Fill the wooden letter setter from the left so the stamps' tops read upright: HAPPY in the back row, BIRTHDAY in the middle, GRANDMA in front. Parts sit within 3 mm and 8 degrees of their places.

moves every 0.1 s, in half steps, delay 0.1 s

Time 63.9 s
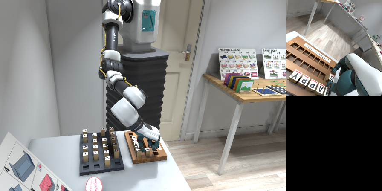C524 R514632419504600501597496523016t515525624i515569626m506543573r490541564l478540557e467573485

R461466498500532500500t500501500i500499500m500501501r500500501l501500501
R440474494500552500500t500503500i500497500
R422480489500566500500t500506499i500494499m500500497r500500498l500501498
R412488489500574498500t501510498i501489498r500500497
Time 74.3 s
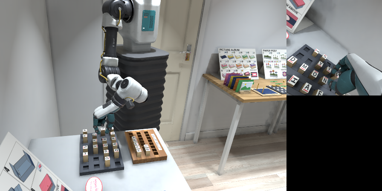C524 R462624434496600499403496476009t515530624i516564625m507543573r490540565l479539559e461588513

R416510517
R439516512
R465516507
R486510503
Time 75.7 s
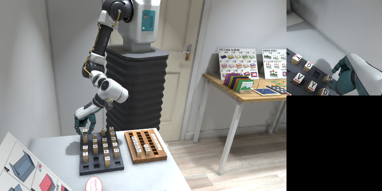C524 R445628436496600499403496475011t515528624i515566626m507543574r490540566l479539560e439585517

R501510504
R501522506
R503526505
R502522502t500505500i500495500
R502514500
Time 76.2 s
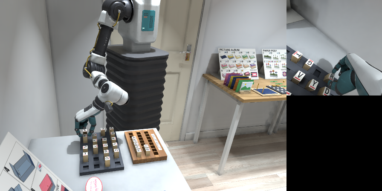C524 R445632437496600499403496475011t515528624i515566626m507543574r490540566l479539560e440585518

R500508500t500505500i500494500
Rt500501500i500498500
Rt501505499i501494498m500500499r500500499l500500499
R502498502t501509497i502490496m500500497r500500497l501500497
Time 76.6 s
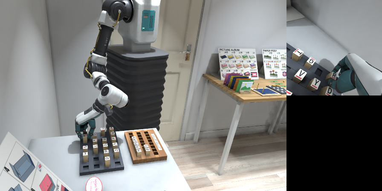C524 R445635436496600499403496475006t515532625i515562626m507543574r490540566l479539560e441586518

Rt501512496i502488496
Rm500500497r500500497l501501497
R502492500m500500497r500500497l501500497
R502482502m500500497r500500497l500500498
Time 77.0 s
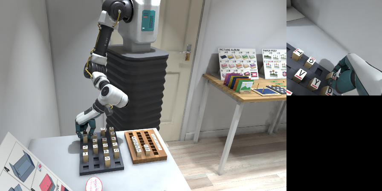C524 R445635437496600499403496475005t515533624i516561625m507544571r490540563l479539557e441586518

R502464500m500500497r500500497l500500498
R500444502
R514436499m500500497r500501497l500501498
R542442498
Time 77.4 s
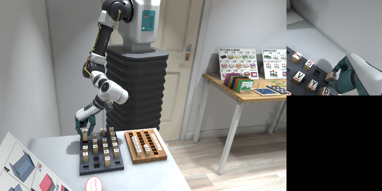C524 R445629436496600499403496475005t515533624i516561625m507544568r491540559l479539554e439585517

R578458492m500500497l500501498
R610480490m500500497r499501499
R634494487
R644498485m500501499r499501499l500501499
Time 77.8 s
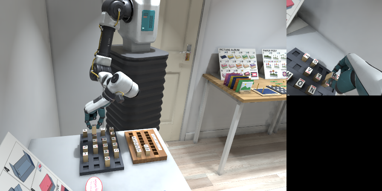C524 R459620435496600499403496475005t515533624i516561625m507544564r490541557l479541552e454587515

R646498485
R648498484
R636498489
R622496490
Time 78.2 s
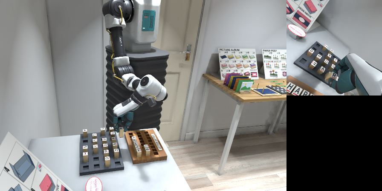C524 R489620432495600499403495475005t515533624i516561625m507545563r490542556l478542551e483585511

R595500493
R562504496
R535516499
R514528497
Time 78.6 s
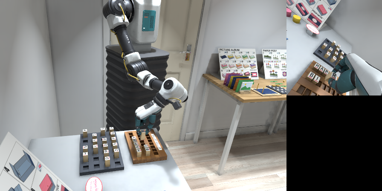C524 R509621430495600499403495475005t515533624i516561625m507545563r490542556l478542551e498578508

R504530497
R502526498
R502514500
hold
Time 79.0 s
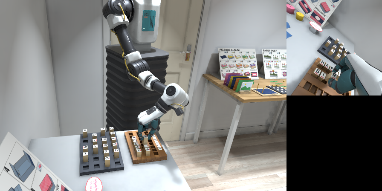C524 R511627429496600499403495475005t515533624i516561625m507545563r490542556l478542551e499577507

R500498502
hold
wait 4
R499496504
hold
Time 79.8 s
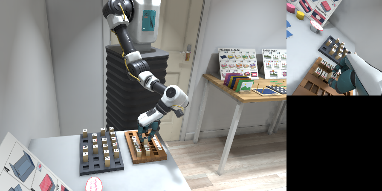C524 R511628429496600499403496475005t515533624i516561625m507545563r490542556l478542551e499577506

hold
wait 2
R501500504
R501504504500502500500
R501508504
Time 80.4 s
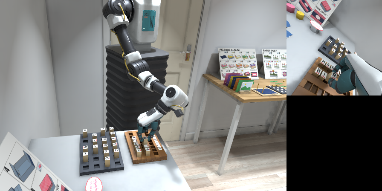C524 R511628429496600499403496475005t515533624i516561625m507545563r490542556l478542551e499577507

R500508502
R500508502
R500508502
R501508504
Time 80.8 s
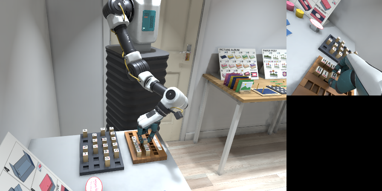C524 R511631430496600499403496476005t515533624i516561625m507545563r490542556l478542551e499577506

R501508504
R501508504
R500508502
R500508502
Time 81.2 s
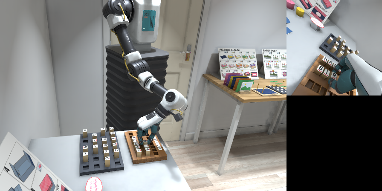C524 R511633430496600499403496476005t515533624i516561625m507545563r490542556l478542551e499577506

R500506502t501509498i501491498r500501500
R502500502t500503499i500497499
R503496504t500499500i500501500r500499500
R505490503t500497500i500503500r500499500
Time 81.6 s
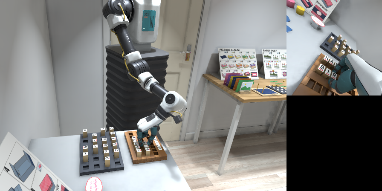C524 R511635430496600499403496476006t515532624i515561626m507545563r490542556l478542551e499577506

R505486503t500495500i500505500
Rt500494500i500506500m500498503r500500503l500499504
Rt500496500m500499507r500499503l500499503
R500496502i500502500m499501507r500499507l501498505
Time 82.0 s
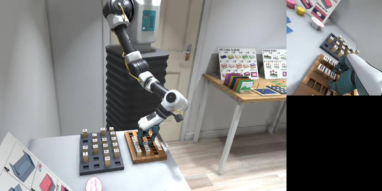C524 R512633430496600499403496476013t515527624i515566626m507544564r490541557l478541552e499577506

Rm499500506l500500503
Rm500500502r500500504l500501503
R501490504m500500502r500500502l500500502
R501476504m500500502r500500502
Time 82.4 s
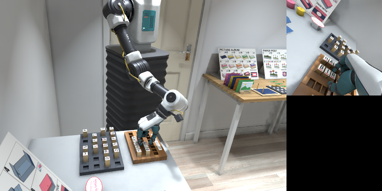C524 R512633430496600499403496476016t515526624i515569626m506543572r490540564l478540557e499577506

R496464501500496500500t501501500i500498499m500500503r500500502l501498502
R478462494500482500500t501505499i500493498m500500501r500500501l501499501
R454468485500466500500t501500500i499499500m500500501l501500501
R428474476500446500500t500503500i500497500m500500499
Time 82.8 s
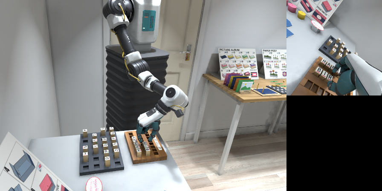C524 R510628429496600499404496471013t515527624i516566625m506543574r490540566l479539559e498578508

R410480469500432500500t500507499i501494499m500500497r500500497l500500498
R397488466498424500500t500499500i500500501m500500499r500500499l500500499
R395494464498420500500t500498501m500500502r500500501l500500501
R395496464498418502500i499503501m500500502
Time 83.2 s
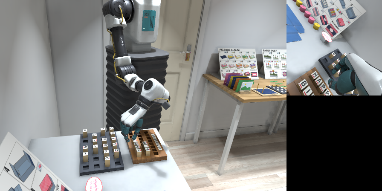C524 R493624423497600498426496433007t515531623i516562625m506543572r490540564l479539558e479586513

R394496462498418502500m500500502
R396496462500418500500
R399498463500420500500
R408504468500428498500
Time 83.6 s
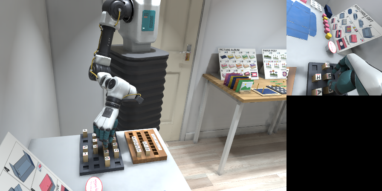C524 R471625414498600496476496403011t515528625i515565626m507543574r490540566l479539559e443585513

R421510473500440498500
R443516479500456498500
R465516487500472500500
R482510493500488500500
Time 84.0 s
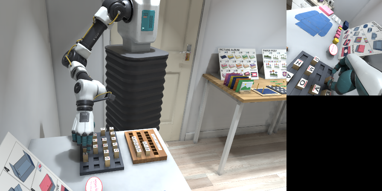C524 R455627408501600496519496402011t515528625i515565626m507543575r490540566l479539559e417570507

hold
hold
hold
hold
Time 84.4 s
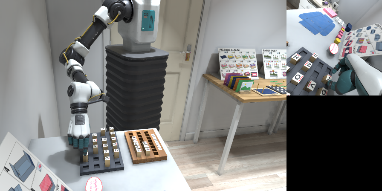C524 R453628407501600496525496403011t515528625i515565626m507543575r490540566l479539559e415568507

R502498502
R504498501
hold
R502498500
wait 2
R502510502
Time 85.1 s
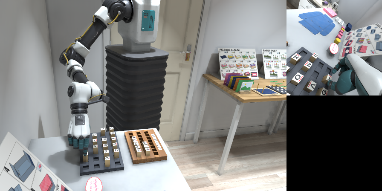C524 R453628407501600496524496403011t515528625i515565626m507543575r490540566l479539559e416569507

R503522504
R503526504
R502520502t500506500i501493500
R500514502
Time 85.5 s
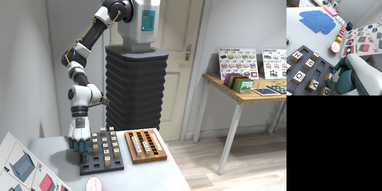C524 R453632407501600496524496403011t515528625i515565626m507543575r490540566l479539559e418571507

R500508502t500506500i501493500
Rt500504499i500496499
Rt500508497i501491497m500500498r500500498l500500499
R502498500t501512496i502488495m500500497r500500497l500500497
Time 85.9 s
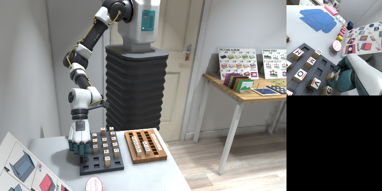C524 R453635408501600496524496403006t515531625i516561627m507543575r490540566l479539559e420572508

Rt501513496i502488496m500500497r500500497l501500497
Rm500500497r500500497
R502490502m500500497r500500497l501501498
R502482502i502489496m500500497r500500497l500500498
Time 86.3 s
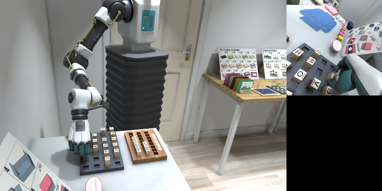C524 R453635407501600496524496403004t515533624i516559626m507543571r490540563l479539557e420572508

R502466502
R502446502m500500497r500501497l500500498
R511436506500492500500
R529440514500478500500t502512496m500500497r500501497l500501498
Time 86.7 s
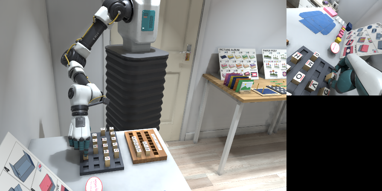C524 R453629407501600496524495403005t515532624i516560626m507544568r490540560l479540554e416569507

R553458528500458500500
R577476538500440500500m500500497r500501498l500501498
R593492547502426500500
R604498548502420500500
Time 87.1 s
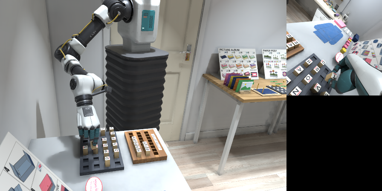C524 R462621412502600496549495413005t515532624i516560626m507544565r490541557l478541552e411564505

R606498550500418500500t502512497m500501499r499502499l500501500
R608496552500416500500
R611496553502414500500
R610496551502414498500
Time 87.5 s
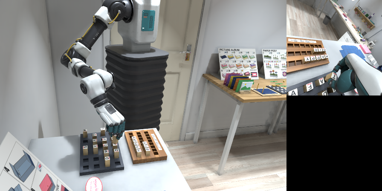C524 R483621423503600497588496453005t515532624i516560626m507545563r490543556l478542551e420570503

R601498547502420498500
R590498543502430500500
R570500535502446500500
R550504525500462500500
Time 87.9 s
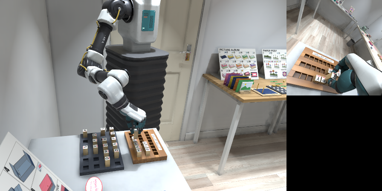C524 R503621432504600500600496506005t515532624i516560626m507545563r490543556l478542551e441578499

R527514513500478500500
R511528504
R504532499
R502526498
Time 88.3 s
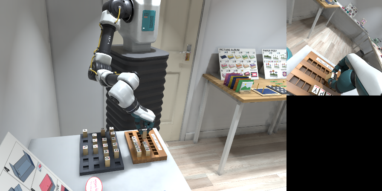C524 R510624435504600501597496525005t515532624i516560626m507545563r490543556l478542551e452580497

R504514497
hold
hold
hold
